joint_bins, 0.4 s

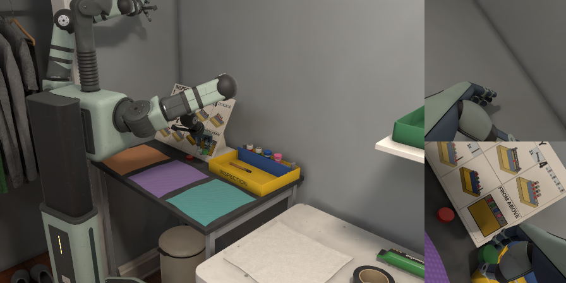R joints 122 49 50 138 65 36 -5, 427 -227 83, 3 -5 -100, 100 -5 3, 26, tips 13 20 104, 20 59 105, 5 59 105, -8 36 48. L joints 169 2 52 78 76 8 9, 545 138 630, 79 18 -58, -44 -49 -75, 80, tips 12 7 104, 18 -85 106, 3 -86 105, -11 -86 102. Torso joints 734. Base. Camera -872 -1075 757, 79 49 -38, 53 -85 0

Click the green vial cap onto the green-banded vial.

149 170 126 107 118 101 63 37 128 128 128 128 128 128 128 128 128 128 128 128 128 129 128 128 128 128 128 252 128 128 128 128 128 128 128 128 128 128 128 128 128 128 128 128
